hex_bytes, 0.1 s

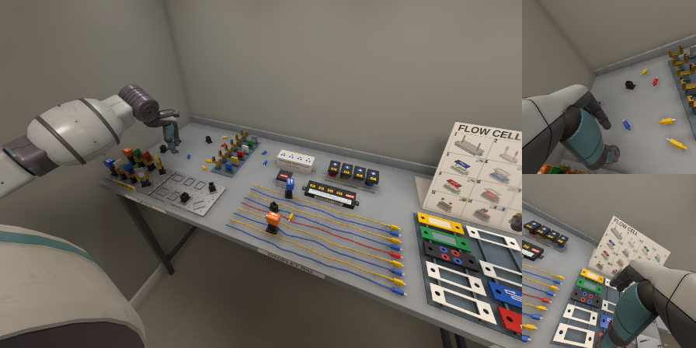R 480 338 184, 0 100 0, 59 0 81, 119, tips 21 -14 152, 30 130 154, 6 130 155. L -357 458 726, 1 100 -1, 12 -1 -99, 20, tips 21 -30 153, 22 -86 155, 9 -54 93. Base. Head 36 40. Camera 560, 0 64 77, 100 0 0

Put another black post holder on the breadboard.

80080080080080080000080080080080080080080080080073C72E8107FE7F1863D5C800800800800800800800800800800800800800800
